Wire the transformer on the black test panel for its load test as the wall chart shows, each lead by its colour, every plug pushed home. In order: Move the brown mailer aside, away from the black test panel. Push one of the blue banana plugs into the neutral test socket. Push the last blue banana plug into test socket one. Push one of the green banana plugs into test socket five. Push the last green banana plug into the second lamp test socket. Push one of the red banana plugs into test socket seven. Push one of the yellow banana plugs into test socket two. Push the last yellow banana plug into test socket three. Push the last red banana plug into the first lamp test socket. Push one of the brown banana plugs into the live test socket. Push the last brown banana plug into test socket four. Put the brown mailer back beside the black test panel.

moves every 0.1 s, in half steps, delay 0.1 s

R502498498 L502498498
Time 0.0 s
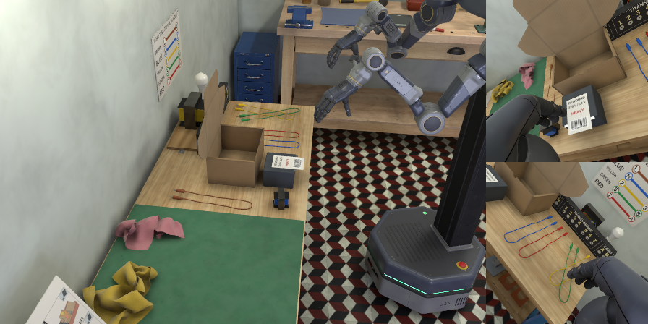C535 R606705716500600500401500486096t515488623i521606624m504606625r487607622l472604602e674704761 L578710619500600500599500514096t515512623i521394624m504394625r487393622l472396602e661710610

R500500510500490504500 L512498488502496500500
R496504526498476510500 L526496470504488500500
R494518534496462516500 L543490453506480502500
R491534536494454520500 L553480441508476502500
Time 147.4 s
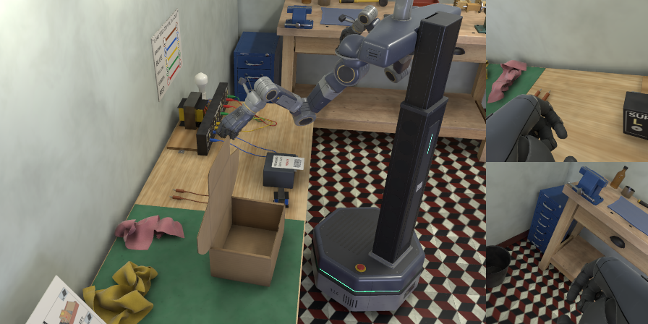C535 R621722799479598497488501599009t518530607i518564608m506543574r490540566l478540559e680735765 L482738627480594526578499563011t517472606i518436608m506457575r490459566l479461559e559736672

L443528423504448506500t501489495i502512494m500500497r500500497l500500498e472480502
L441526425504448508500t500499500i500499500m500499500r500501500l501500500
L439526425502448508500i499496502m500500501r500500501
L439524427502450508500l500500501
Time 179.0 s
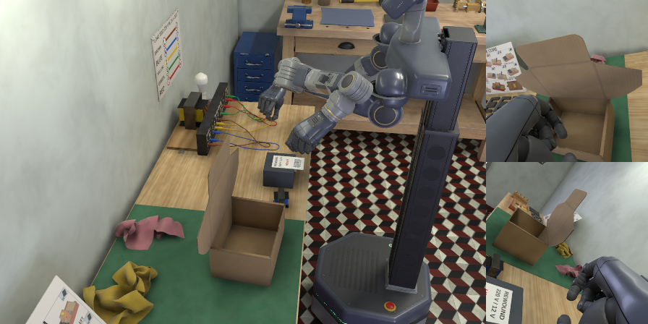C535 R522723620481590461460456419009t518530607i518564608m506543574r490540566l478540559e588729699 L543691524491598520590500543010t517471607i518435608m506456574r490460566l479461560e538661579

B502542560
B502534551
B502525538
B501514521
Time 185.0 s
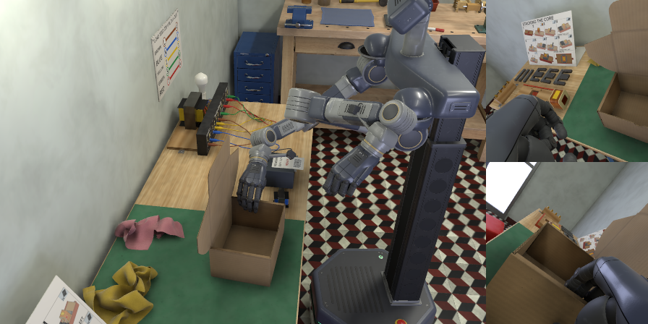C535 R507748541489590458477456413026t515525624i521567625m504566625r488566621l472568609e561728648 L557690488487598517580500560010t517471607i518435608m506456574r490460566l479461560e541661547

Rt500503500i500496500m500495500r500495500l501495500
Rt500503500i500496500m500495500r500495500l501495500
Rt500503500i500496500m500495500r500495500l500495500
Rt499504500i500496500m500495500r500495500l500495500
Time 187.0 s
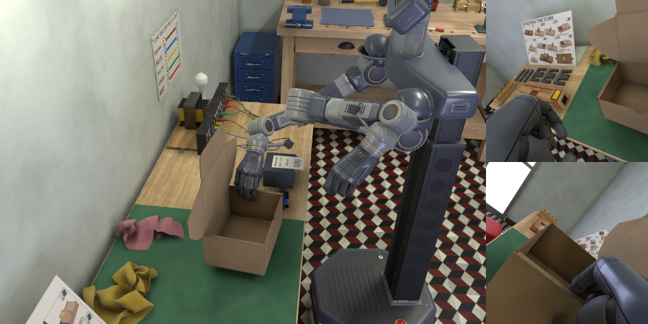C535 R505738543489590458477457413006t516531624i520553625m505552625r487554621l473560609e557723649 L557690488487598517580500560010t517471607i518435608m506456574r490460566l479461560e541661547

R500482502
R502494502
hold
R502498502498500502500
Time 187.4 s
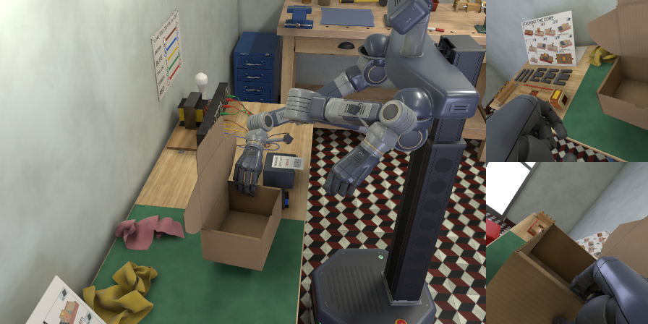C535 R504734543489590458477457413006t516531624i520553625m505552625r487554621l473560609e556721649 L557690488487598517580500560010t517471607i518435608m506456574r490460566l479461560e541661547

hold
hold
R494498516498498500500
R486498532
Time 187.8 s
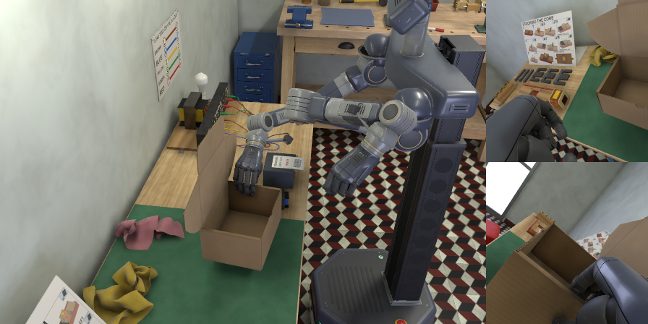C535 R504734543489590458478456413006t516531624i520553625m505552625r487554621l473560609e556721649 L557690488487598517580500560010t517471607i518435608m506456574r490460566l479461560e541661547

R475498550500496502500t500518495i500491497l500499500
R467496560500494502500
R463496565500494500500
R463496569500496500500
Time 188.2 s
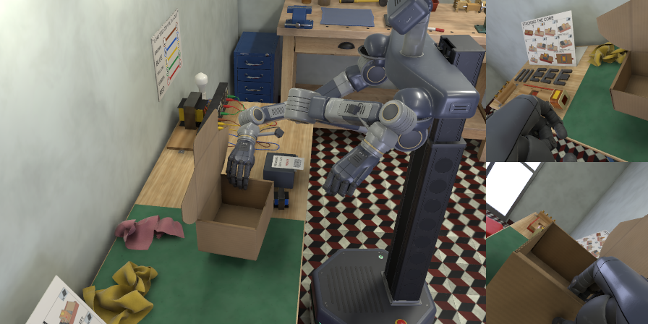C535 R496734556491590458481457412006t516531624i520553625m505552625r487554621l473559609e556721653 L557690488487598517580500560010t517471607i518435608m506456574r490460566l479461560e541661547

R465498571500494502500
R469498574500494502500e496488524
R475500576500494500500e498488528
R485502578500494500500e502494528
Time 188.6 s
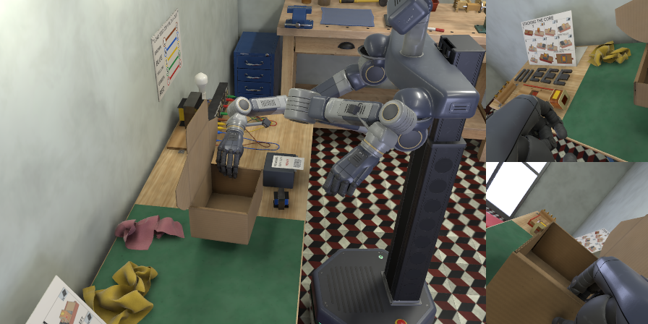C535 R489735572492590458485457411006t516531625i520553625m505552625r487554621l473559609e556719659 L557690488487598517580500560010t517471607i518435608m506456574r490460566l479461560e541661547

R493502580t500518494m500493496l500499500e508500530
R499504580500496502500
R503504580500494502500
R503504580500494500500
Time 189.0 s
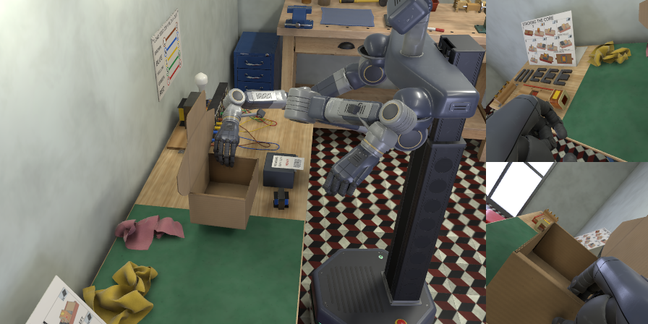C535 R488736587493590458488457410006t516531624i520553625m504552625r487554621l473559609e558719664 L557690488487598517580500560010t517471607i518435608m506456574r490460566l479461560e541661547

R503504580500496500500
R505504580500496500500
R507506580e512498532
R511510578e516498534
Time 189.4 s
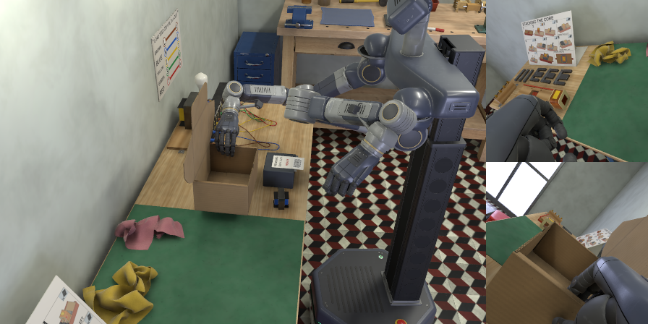C535 R488737607494590458491457410006t516531624i520553625m504552625r487554621l473558609e561720673 L557690488487598517580500560010t517471607i518435608m506456574r490460566l479461560e541661547

R515510578
R517512576
R517514576
R517512574
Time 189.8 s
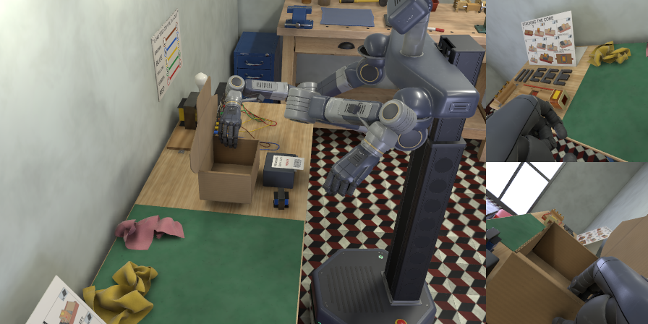C535 R491740624494590458491457410006t516531624i520553625m504552625r487554621l473558609e567722679 L557690488487598517580500560010t517471607i518435608m506456574r490460566l479461560e541661547

R517510566
R515510556
R511508544
R510504532
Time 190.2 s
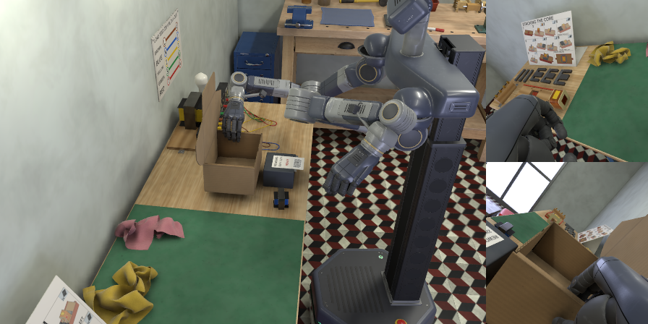C535 R493743636494590458491457410006t516531624i520553625m504552625r487554621l473558609e569722682 L557690489487598517580500560010t517471607i518435608m506456574r490460566l479461560e541661547

R506500516
hold
hold
hold
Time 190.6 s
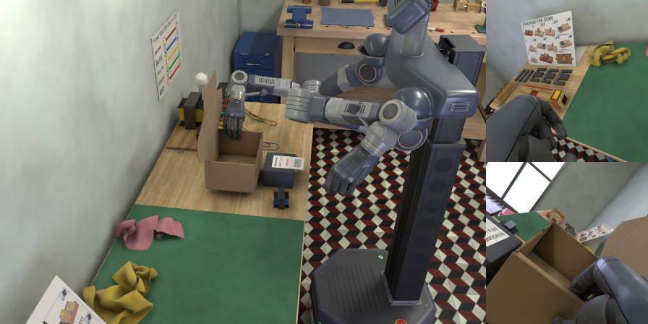C535 R494743639494591458491458410006t516531624i520553625m504552625r487554621l473558609e570722683 L557690489487598517580500560010t517471607i518435608m506456574r490460566l479461560e541661547

Rt499518494i500492497l500499500
hold
R502498496
hold
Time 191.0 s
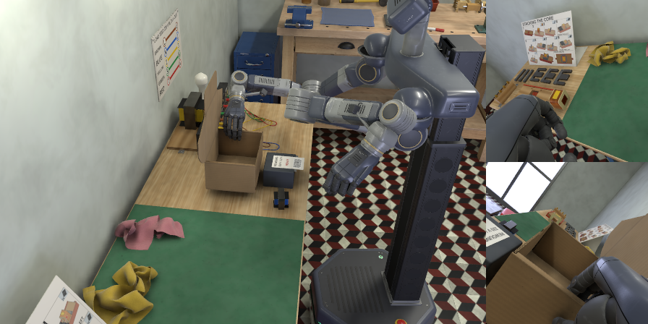C535 R494743639494591458491458410006t515531624i521553625m504552625r487554621l473558609e570722683 L557690489487598517580500560010t517471607i518435608m506456574r490460566l479461560e541661547

hold
hold
R508506512e504498508
R514516524500500498500e508498512
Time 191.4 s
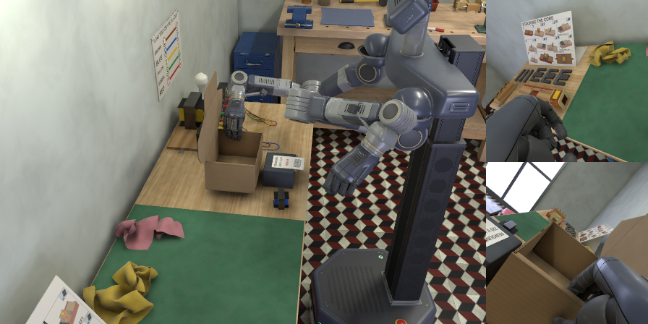C535 R494744639494591458491458410006t515531624i521553625m504552625r487554621l473558609e570722683 L557690488487598517580500560010t517471607i518435608m506456574r490460566l479461560e541661547

R516520534500500496500
R515518536500500496500
R514514530
R510508520
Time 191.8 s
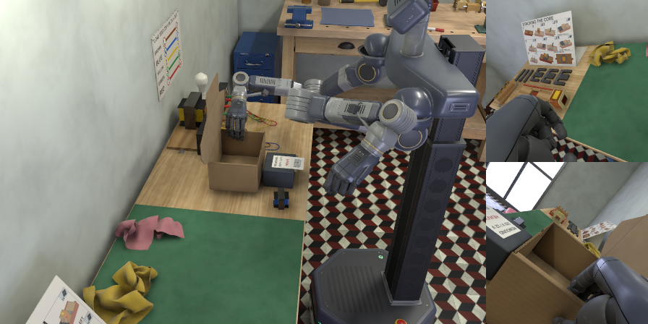C535 R497748647497591459490459410006t515531624i521553625m504552625r487554621l473558609e573722686 L557690489487598517580500560010t517471607i518435608m506456574r490460566l479461560e541661547

R506502510
hold
hold
R502500500t500513496i500494498m500494497l500499500
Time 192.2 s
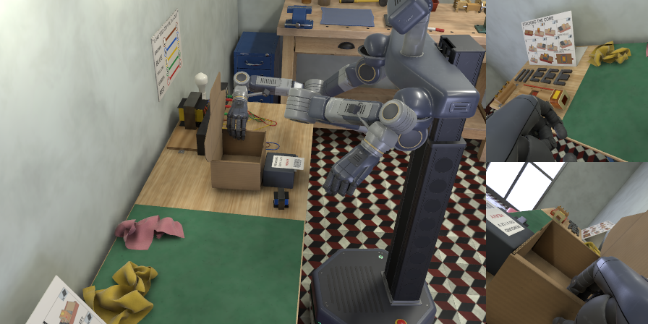C535 R498749648497591459490459410006t515532624i521553625m504552625r487554621l473558609e573722686 L557690488487598517580500560010t517471607i518435608m506456574r490460566l479461560e541661547

Rt500505499i500498499m500498499
Rt500499500i500501500m500501500r500501500l500501500
Rt500498500i500502500m500502500r500502500l500503500
Rt500497500i500503500m500503500r500504500
Rt500496500i500504500m500504500r500505500l501503500
Rt500489500i500515500m500515500r500513501l499511500
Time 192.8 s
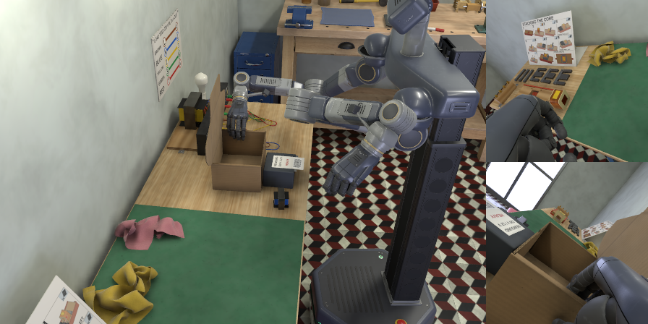C535 R498749648497591459490459410011t515529625i521555626m504555626r487557621l473560610e573722686 L557690488487598517580500560010t517471607i518435608m506456574r490460566l479461560e541661547

Rt500492500i500515500m500515500l500512500
Rt500497500r500510500l499510500
Rm500505500r500505500
hold
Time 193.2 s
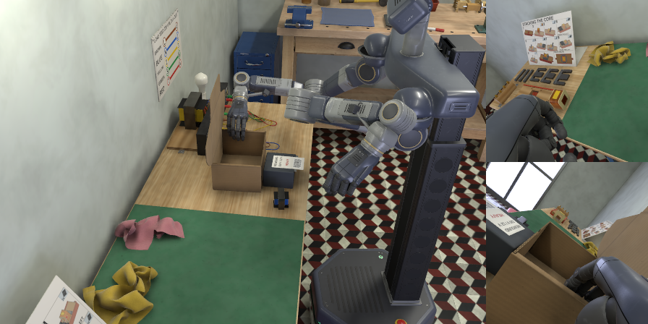C535 R498749648497591459490458410035t515521625i521571625m504570626r487570621l473573610e573722686 L557690489487598517580500560010t517471607i518435608m506456574r490460566l479461560e541661547

R502500500502500500500
R502496500
R504480498
R508460500
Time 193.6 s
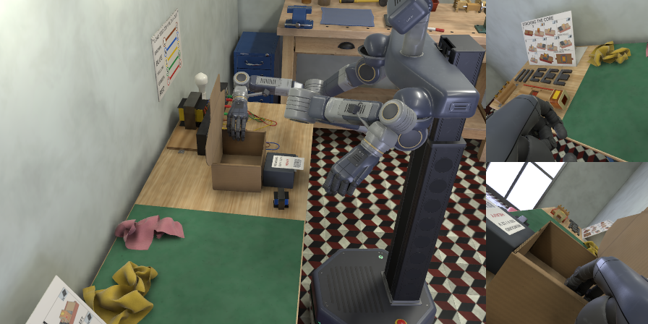C535 R498748648497591459490459409034t515522625i521571625m504571626r487572622l472574610e573722687 L557690489487598517580500560010t517471607i518435608m506456574r490460566l479461560e541661547

R514440504
R524428510
R546432529e524494528
R565442545e539502535
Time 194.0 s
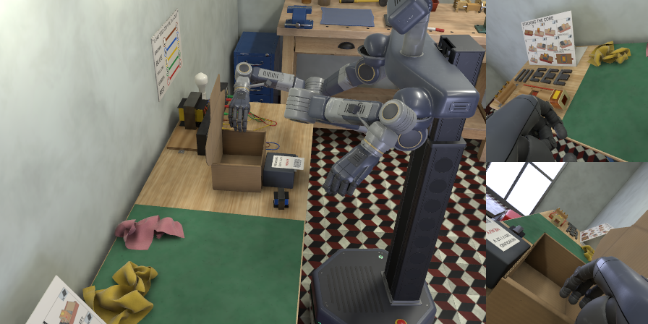C535 R501735650496591460490459409034t515522625i521571625m504571626r487572622l472574610e576721691 L557690488487598517580500560010t517471607i518435608m506456574r490460566l479461560e541661547

R577454555e548508531
R579460557e553500535
R577462559e559484547
R575462557e565470555
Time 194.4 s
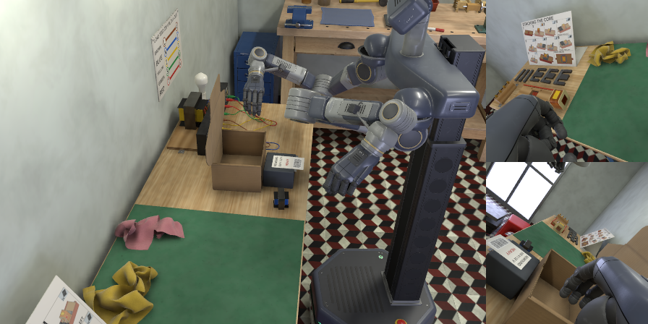C535 R518725662496591459490459409034t515522625i521571625m504571626r487572622l472574610e589721700 L557690489487598517580500560010t517471607i518435608m506456574r490460566l479461560e541661547

R569466549e563466551
R559472543e555464541
R546478533e546468531
R534482522e534474522
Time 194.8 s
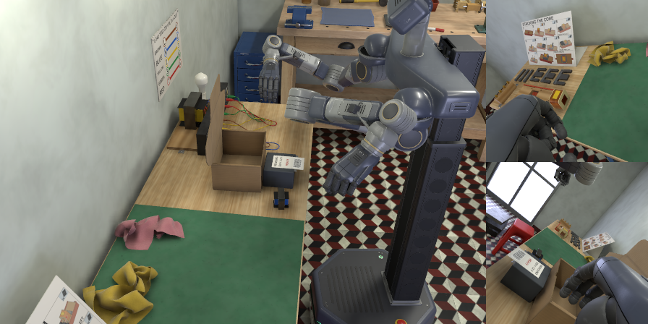C535 R532719673496591459490459409034t515522625i521571625m504571626r487572622l472574610e602713709 L557690489487598517580500560010t517471607i518435608m506456574r490460566l479461560e541661547

R518490512e518484512
hold
hold
hold
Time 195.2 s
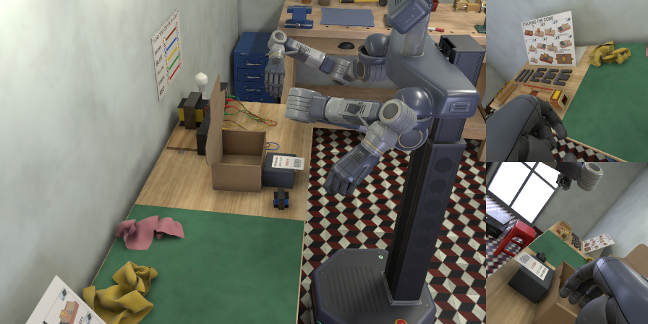C535 R535717676496591459490459409034t515522625i521571625m504571626r487572622l472574610e604711711 L557690489487598517580500560010t517471607i518435608m506456574r490460566l479461560e541661547

hold
hold
hold
hold
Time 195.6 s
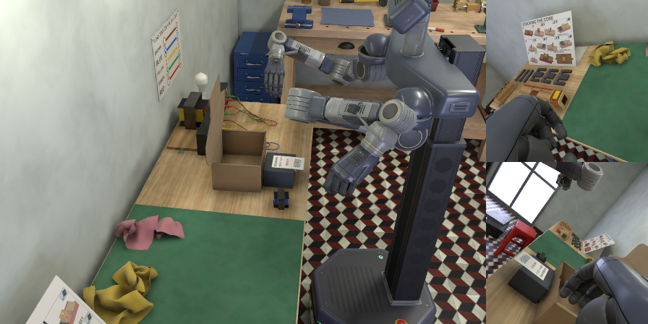C535 R535717676497591459490459409034t515522625i521571625m504571626r487572622l472574610e604711711 L557690489487598517580500560010t517471607i518435608m506456574r490460566l479461560e541661547

hold
hold
hold
hold
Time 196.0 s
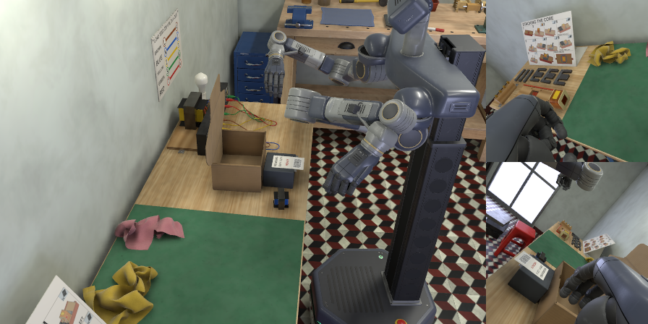C535 R535717676497591459490459409034t515522625i521571625m504571626r487572622l472574610e604711711 L557690489487598517580500560010t517471607i518435608m506456574r490460566l479461560e541661547

done
